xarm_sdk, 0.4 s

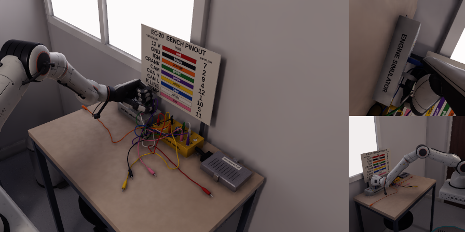R 846 170 73, 42 -85 -33, 90 44 1, 0, tips 24 54 155, 26 78 157, 9 64 89, -14 62 80, -31 60 72. Base. Camera 57 -570 778, 65 51 -57, 65 -76 6
arm.set_servo_cartesian([846.2, 169.7, 72.7, 178.3, 71.0, 114.7])
arm.set_gripper_position(0)
arm.move_thumb(24.0, 53.9, 154.5)
arm.move_index(25.9, 78.2, 157.3)
arm.move_middle(9.5, 64.1, 88.7)
arm.move_ring(-14.3, 61.6, 79.7)
arm.move_little(-31.4, 59.6, 72.1)
base.move(0.0, 0.0, 0.0)

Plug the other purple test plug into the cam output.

arm.set_servo_cartesian([846.2, 169.8, 70.8, 178.8, 71.0, 115.2])
arm.move_thumb(26.9, 72.5, 144.5)
arm.move_index(29.4, 60.7, 145.8)
arm.move_middle(9.5, 62.6, 91.7)
arm.move_ring(-14.3, 60.6, 80.7)
arm.move_little(-29.9, 57.6, 74.1)
base.move(0.0, 0.1, 0.0)
